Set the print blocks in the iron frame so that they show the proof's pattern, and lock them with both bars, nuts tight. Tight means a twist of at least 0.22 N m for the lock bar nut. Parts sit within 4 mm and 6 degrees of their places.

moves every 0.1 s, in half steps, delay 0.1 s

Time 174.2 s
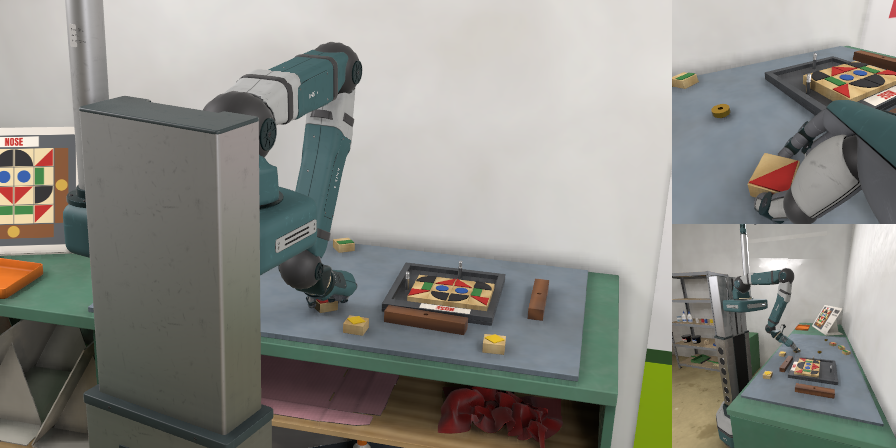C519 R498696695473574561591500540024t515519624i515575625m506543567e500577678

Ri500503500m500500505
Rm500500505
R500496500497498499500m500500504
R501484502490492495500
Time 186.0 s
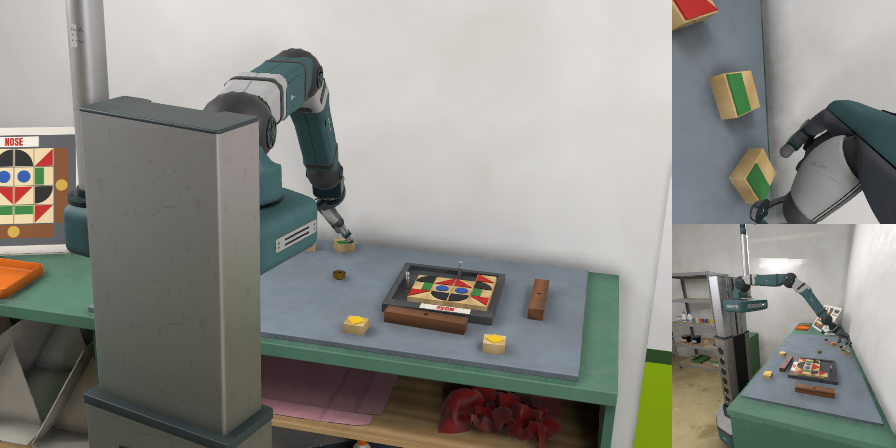C519 R506692780546587518464500593035t515512624i515581625m506543574e483582684

hold
hold
Rt500506500i500494500
Rt500512500i500488500
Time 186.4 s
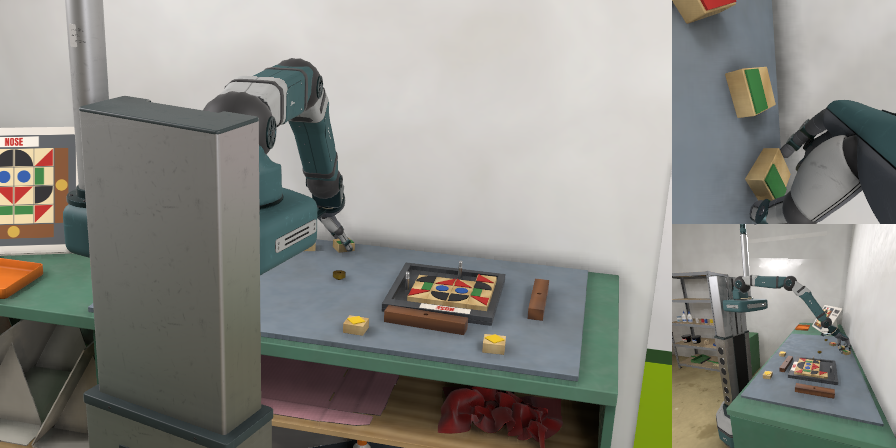C519 R506695780546587518464500593035t515512624i515581625m506543574e483585684

R500500500t500512500i500488500
Rt500501500i500498500
Rt501503499i501495499m500500498
Rm500500497
R500500500499502503500t500506499i500494499m500500497
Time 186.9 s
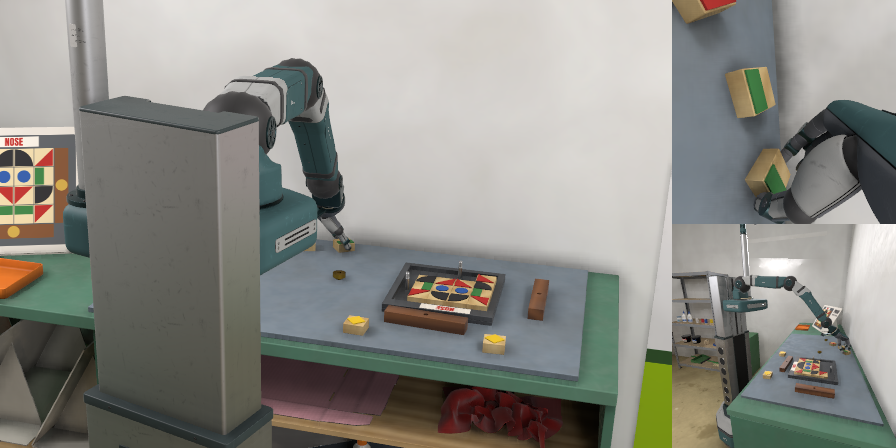C519 R506695780546587518464500593023t515520624i515572625m506544573e483585684

R501500502497512511500i500495499m500500497
R504500502495522522500m500500497
R505500504492530529500m500500497
R505500504493532530500
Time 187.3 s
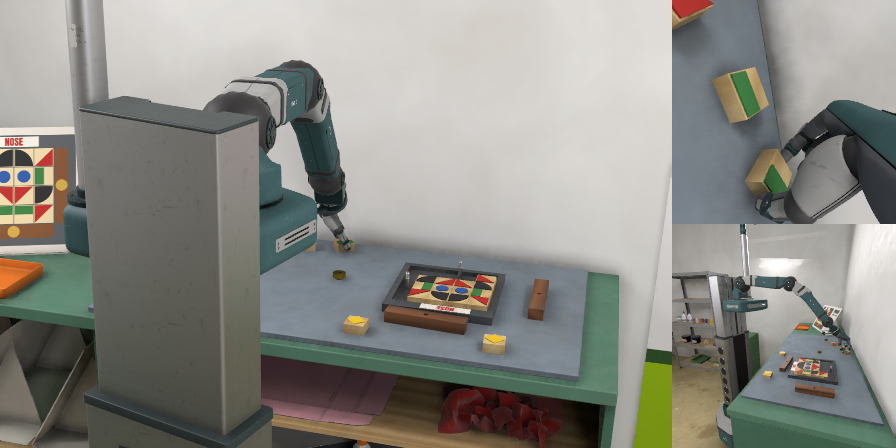C519 R506696780538592511474499597022t514520624i515572625m506544569e483586684

R504500502495522519500t502505499m500500498
R502500499498510508500
hold
hold
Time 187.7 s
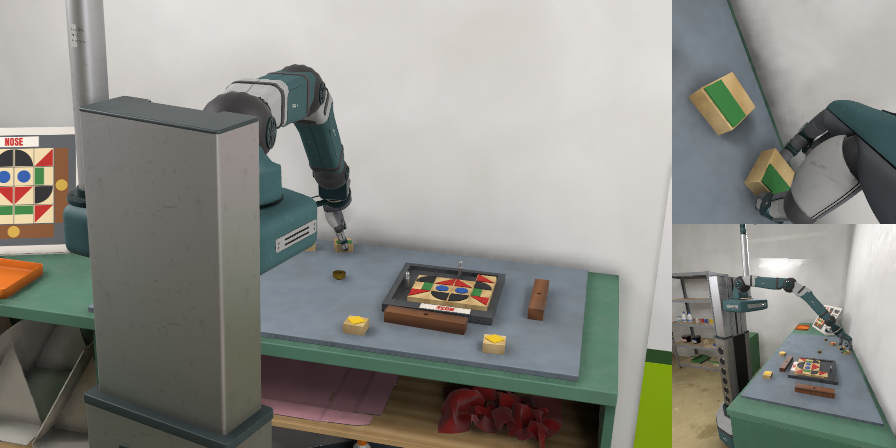C519 R506696780528596504487500599022t515521624i515572625m506544567e484588684

R505470497t501506499i501494499m500501499
R514438489500502500500t501510499i501491498m500501498
R538418470500508500500i501490498m500501497
R563428445500512500500
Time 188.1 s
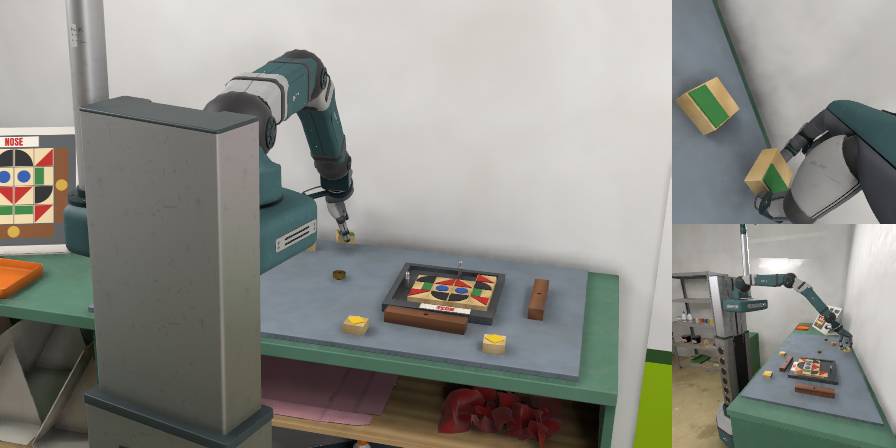C519 R508688778528596504488500599022t515521624i515571625m506545566e485581683

R584454427500516500500t500510498m500500498
R599482416500520500500
R605498410498520501500
R606500409498522501500
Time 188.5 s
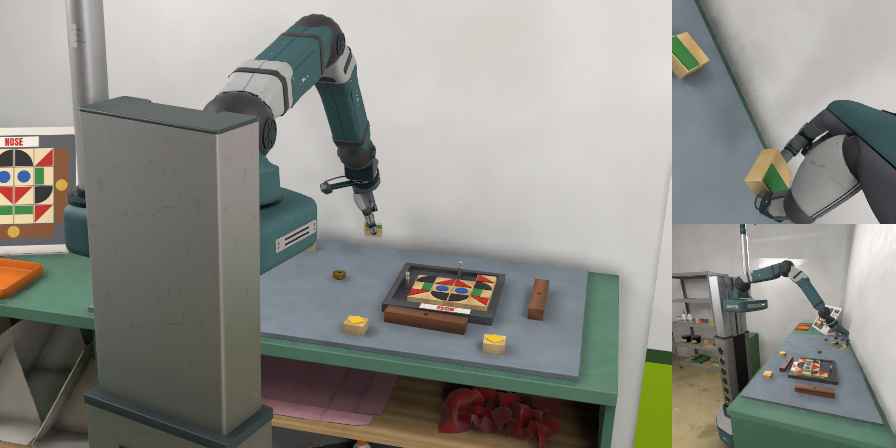C519 R526680763528596501500499600022t515521624i515571625m506545563e492565679

R606498409500522500500
R606500409500522500500
R604500413497522499500
R597504417497520499500
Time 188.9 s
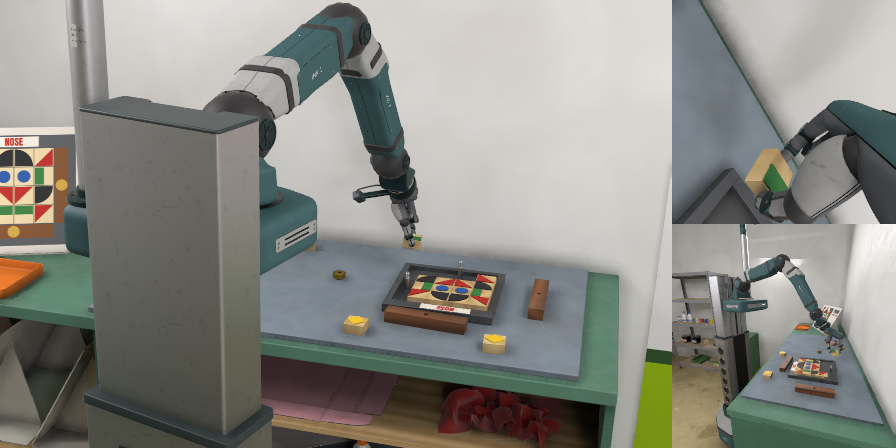C519 R547680745528596496516499599022t515521624i515571625m506545563e503559672

R575512435500516500500
R550522455500512500500
R527518479
R512508493
